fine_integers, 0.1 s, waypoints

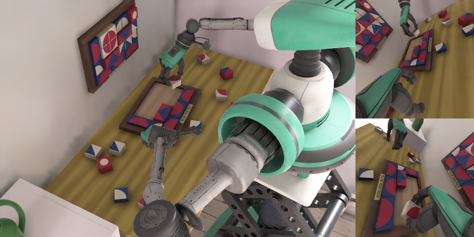R 542 -115 84, -1 -1 -100, 24 97 -1, 39, tips 15 19 124, 24 72 126, 7 72 126, -9 40 58, -21 41 53. L 361 188 70, 0 1 -100, -79 61 0, 57, tips 15 -11 124, 24 -83 126, 7 -82 125, -10 -40 66, -21 -40 59. Base. Camera -163 788 1045, 42 -56 -72, -79 -61 1
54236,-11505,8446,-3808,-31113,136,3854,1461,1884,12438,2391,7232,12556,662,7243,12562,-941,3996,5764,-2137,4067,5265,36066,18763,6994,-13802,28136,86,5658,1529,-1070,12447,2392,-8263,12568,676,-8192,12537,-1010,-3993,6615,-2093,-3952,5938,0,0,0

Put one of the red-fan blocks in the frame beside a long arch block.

55144,-4492,8446,-10182,-29723,47,2428,1598,3117,12257,2324,6639,12440,605,6564,12399,-1020,4176,5652,-2119,4108,5185,30572,25891,6994,-8955,30087,89,5733,1534,-1080,12448,2391,-8281,12569,674,-8198,12533,-1013,-3998,6524,-2138,-3948,5869,3,4,6
